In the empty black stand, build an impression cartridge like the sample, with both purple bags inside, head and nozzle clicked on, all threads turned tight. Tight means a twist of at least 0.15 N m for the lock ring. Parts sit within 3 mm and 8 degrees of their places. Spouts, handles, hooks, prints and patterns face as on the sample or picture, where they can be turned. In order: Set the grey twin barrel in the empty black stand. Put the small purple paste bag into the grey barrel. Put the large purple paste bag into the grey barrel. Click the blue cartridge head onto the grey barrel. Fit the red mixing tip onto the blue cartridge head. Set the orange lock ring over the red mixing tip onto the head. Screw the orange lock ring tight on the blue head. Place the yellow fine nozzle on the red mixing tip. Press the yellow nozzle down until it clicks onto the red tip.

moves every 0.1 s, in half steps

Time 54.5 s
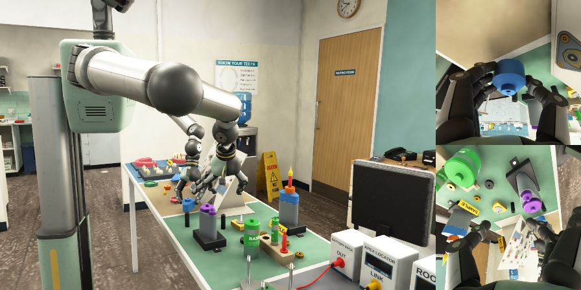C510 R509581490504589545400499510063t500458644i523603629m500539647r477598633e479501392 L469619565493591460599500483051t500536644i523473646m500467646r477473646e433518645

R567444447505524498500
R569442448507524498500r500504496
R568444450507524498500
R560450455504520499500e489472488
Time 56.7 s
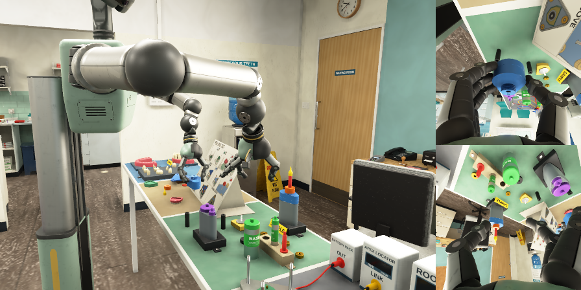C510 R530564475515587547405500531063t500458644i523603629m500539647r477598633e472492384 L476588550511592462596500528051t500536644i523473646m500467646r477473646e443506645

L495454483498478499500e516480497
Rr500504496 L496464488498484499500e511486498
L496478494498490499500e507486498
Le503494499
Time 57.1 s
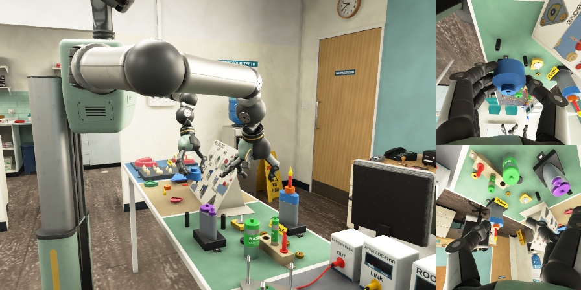C510 R530564475515587547405500531063t500458644i523603629m500539647r477598633e472492384 L475581547516591463592500540051t500536644i523473646m500467646r477473646e446502644

hold
Rr500506494
hold
Rr500504496
Rr500504496 L498498499
L501498492
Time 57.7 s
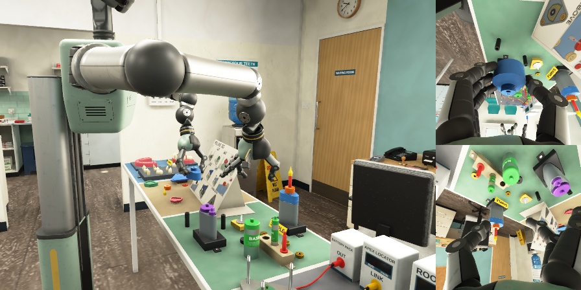C510 R530564475515587547405500531063t500458644i523603629m500539647r477598633e472492384 L475580547516591463591500540051t500536644i523473646m500467646r477473646e446502644

Rr500504496 L508500471
L517502445
L528506421
L533508406
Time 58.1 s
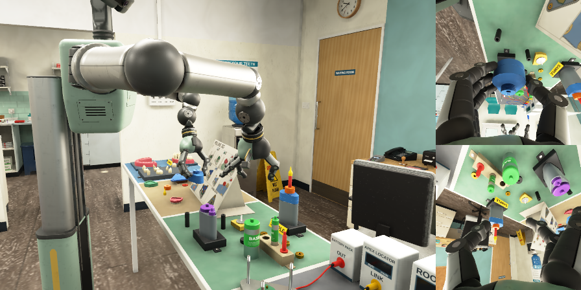C510 R529564475515587547405500531063t500458644i523603629m500539647r477598633e472492384 L479581536516591463592500540051t500536644i523473646m500467646r477473646e458505635

Rr500504496 L533508401e587514408
L531510399e579514401
L531514405e564516404
L526520414e547520415
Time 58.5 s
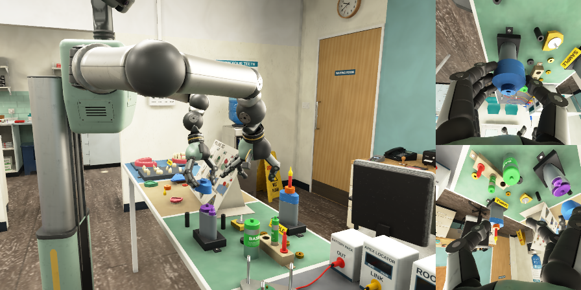C510 R530565475515587547405500531063t500458644i523603629m500539647r477598633e472492384 L487584514516592463591500540051t500536644i523473646m500467646r477473646e475508614

Rr500506494 L520526437e529520436
L513528464
Rr500504496 L505516487499498497500
Rr500504496 L498502499
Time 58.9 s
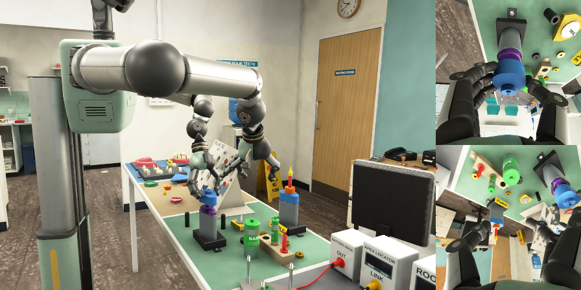C510 R530565475515587547405500531063t500458644i523603629m500539647r477599632e472492384 L491590505517592463591500541051t500536644i523473646m500467646r477473646e480512604

hold
Rr500504496
hold
hold
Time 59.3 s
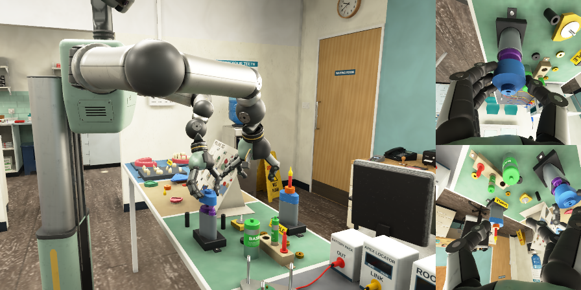C510 R530564475515587547405500531063t500458644i523603629m500539647r477598633e472492384 L491590505517591463591500541051t500536644i523473646m500467646r477473646e479512604

hold
Rr500504496 L499498504
hold
hold
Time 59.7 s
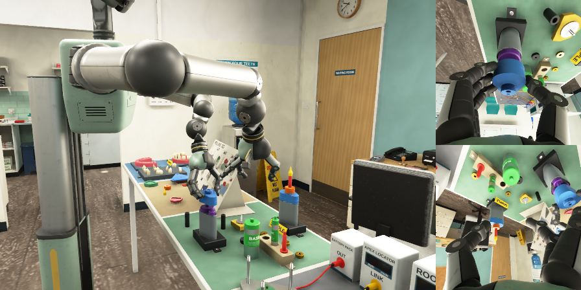C510 R530564475515587547405500531063t500458644i523603629m500539647r477598633e472492384 L491590505517591463591500541051t500536644i523473646m500467646r477473646e479512604

hold
Rr500506494 L496504501500504500500
L496512499500506500500t500465488i500520495m500521495r500520494
Rr500504496 L497516501t500463486i500521494m500522494r500522493
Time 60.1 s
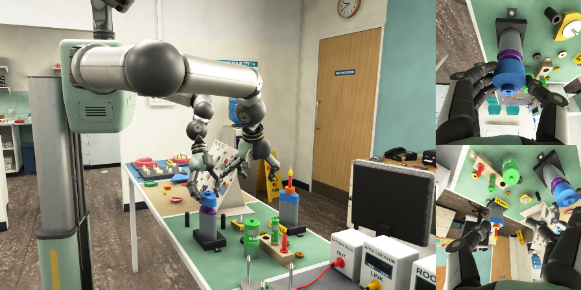C510 R530564475515587547405500531063t500458644i523603629m500539647r477599632e472492384 L491591504516591463592500539051t500536644i523473646m500467646r477473646e479513604

Rr500504496 L497518503
L497522503
Rr500504496 L497524501
L497526503
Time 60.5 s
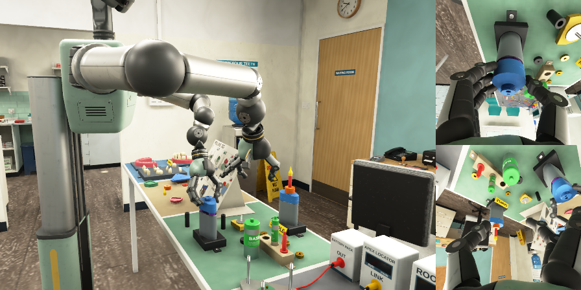C510 R530564475515587547405500531063t500458644i523603629m500539647r477598633e472492384 L491597505516591463592500539051t500536644i523474646m500467646r477473646e478516604

L497526503
L496522505
Rr500504496 L495526507
L495528507t500462486m500521495r500520494
